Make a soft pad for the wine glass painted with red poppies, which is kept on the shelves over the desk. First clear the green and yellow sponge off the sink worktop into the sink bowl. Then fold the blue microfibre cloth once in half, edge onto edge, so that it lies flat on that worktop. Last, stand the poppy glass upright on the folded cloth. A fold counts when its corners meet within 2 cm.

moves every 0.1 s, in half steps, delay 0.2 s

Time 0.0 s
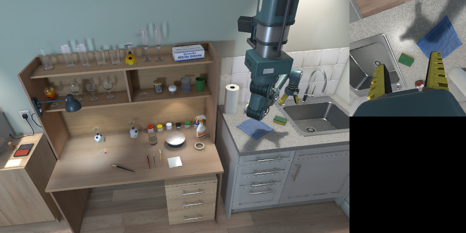C536 R689739606500600500400500492092e630694561

hold
R504508514500490500500
R511518532500476500500
R515526546500466500500
R514528548500464500500
R514528548500464500500
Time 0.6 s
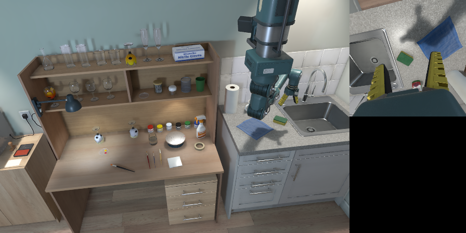C536 R690742610500600500402500480092e632694563

R515526546501462498500
R514526543501462498500
R512528539501464498500
R512528542501464498500
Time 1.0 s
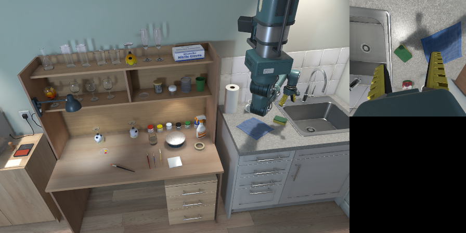C536 R693748620500600499411500454092e636693571

R511528541500462500500
R512528539500462500500
R511528537501464498500
R506520525503474499500
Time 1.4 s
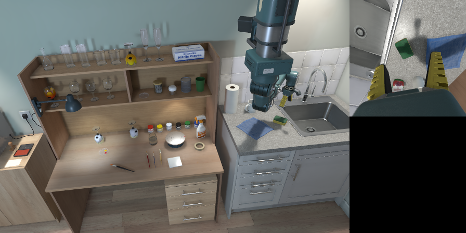C536 R696754629500600499428499431092e640692578

R503508511
hold
hold
hold
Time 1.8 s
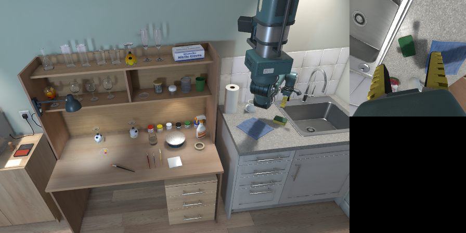C536 R697758634500600500439500421092e642690583

R500504500
R500516500e500516500
R500532500e500532500
R498544499e500542500
R500550500e499544502
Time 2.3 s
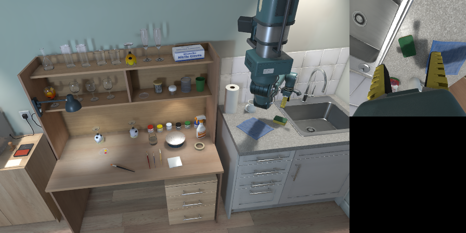C536 R697758634500600500439500421092e642692583

R500550500e499544502
R500544500e500544500
R500540500e500542500
R500540500e500540500
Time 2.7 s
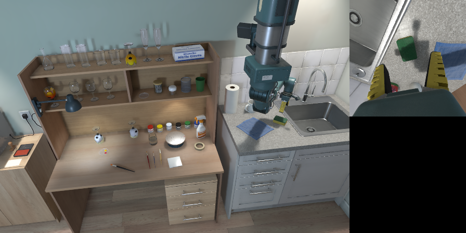C536 R697770634500600500439500421092e642701583

R500538500e500540500
R500538500e500540500
R500538500e500540500
R500532500e500538500
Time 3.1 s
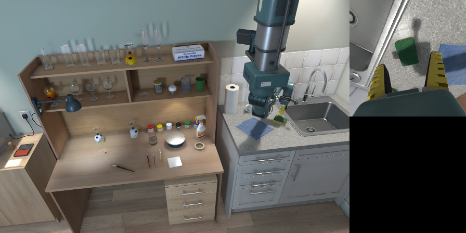C536 R697778634500600500439500421092e642710583

R500520500e500530500
hold
hold
hold
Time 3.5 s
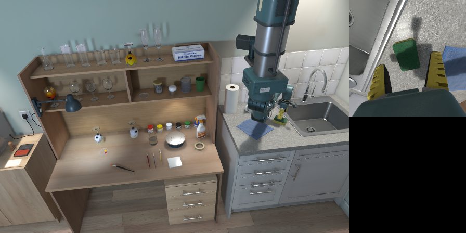C536 R697785634500600500439500421092e642718583

hold
hold
R500530500498500499500
R500560500
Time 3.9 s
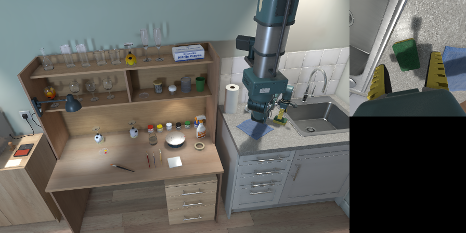C536 R697785634500600500439500421092e642718583

R498568499
R502552501
R502530501
R500512500
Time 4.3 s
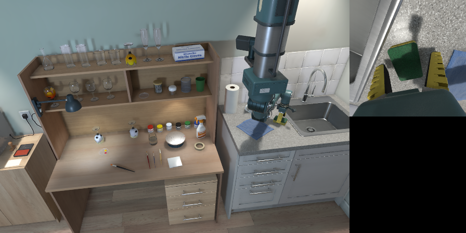C536 R697795633500600499439499421092e643720584

hold
hold
R500500500500500500460
R500500500500500500460
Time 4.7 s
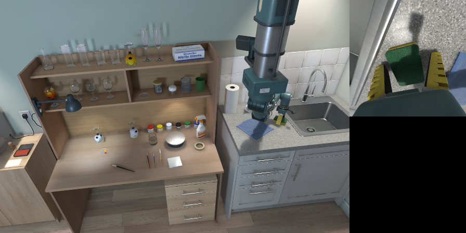C536 R697799634501600499439500421092e643721585

R500500500500500500460
R500500500500500500469
hold
R500500500
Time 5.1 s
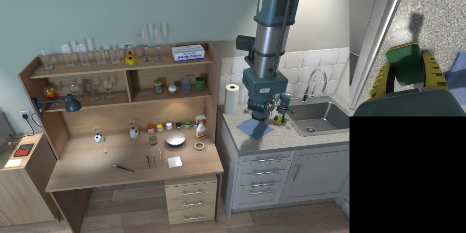C536 R697799634501600499439500421061e643721585

hold
hold
R498472499e493506491
R498446496e490508485
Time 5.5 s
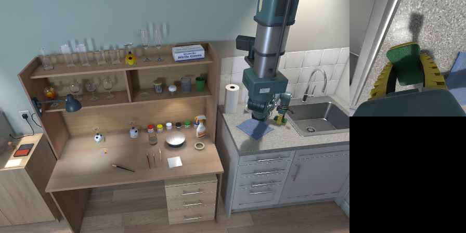C536 R697799634501600499439500421051e643721585

R492436493e487506483
R488442488
R492464490
R498488496
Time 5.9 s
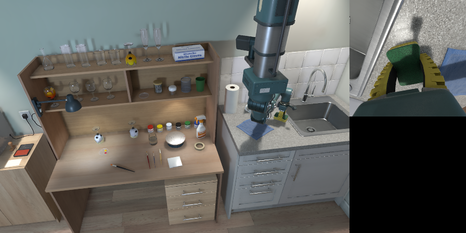C536 R696788633501600499439500421051e641723582

hold
hold
hold
B500494502
B500483505
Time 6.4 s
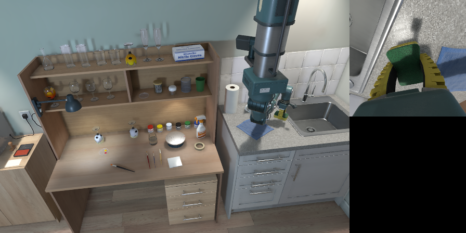C536 R695785632501600499439500421051e640723581

B500471509
B500460513
B500450516
B499442518
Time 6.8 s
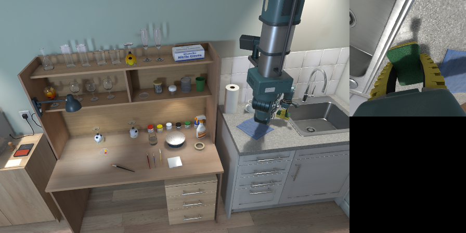C536 R701785634501600499440500420051e646723582

B498437520
B497435521
B496435521
B495437520
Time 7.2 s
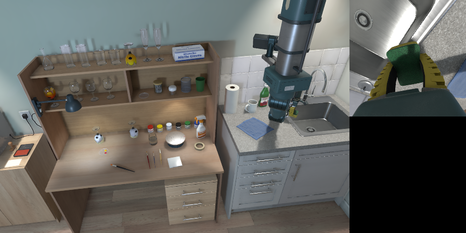C536 R721785641501600499445500417051e667723586

B494442519
B494449517
B495457514
B496467511
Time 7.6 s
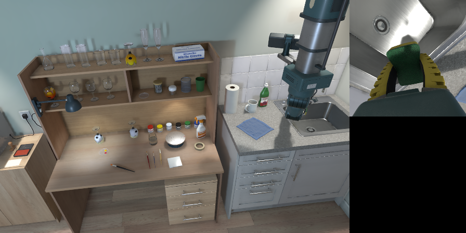C536 R741785648501600499450500413051e691723590

B497478507
B498490503
hold
hold
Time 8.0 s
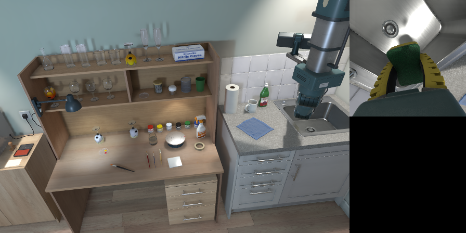C536 R751785651501600499452500412051e705723592

hold
hold
hold
R497500470500498500500
R495506437500494500500
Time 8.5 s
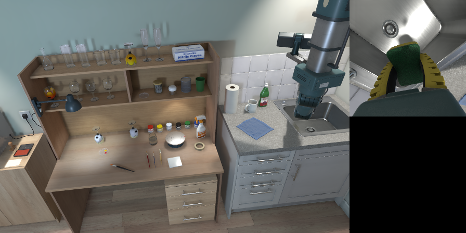C536 R751785651501600499452500412051e705723592

R492524412500492500500
R494542411500494500500
R495568425499496502500
R496590447499496502500
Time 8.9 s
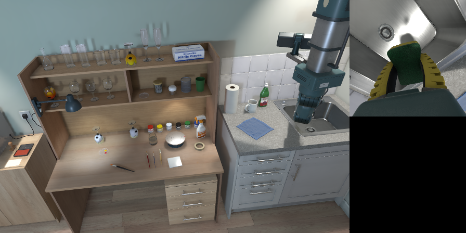C536 R750787640501600500455500410051e702729582

R499602469
R499610481
R500610493
R500608496
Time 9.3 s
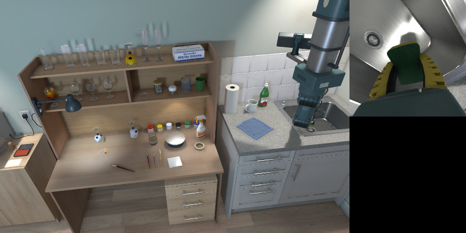C536 R749802628500600500458500409051e700737573

R501602498
R500592500
R499572502
R499552502
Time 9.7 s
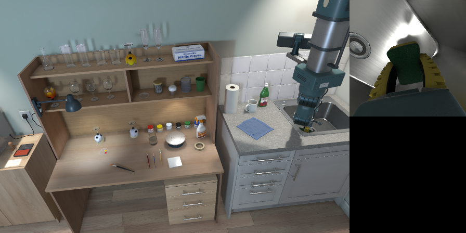C536 R749825626500600499458499409051e702742576

R501526503
hold
R500500500501498498500
hold
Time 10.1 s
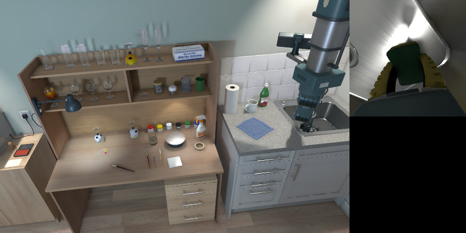C536 R749839626500600499458499409051e705742581

hold
R502500501
R502504501
R500508500
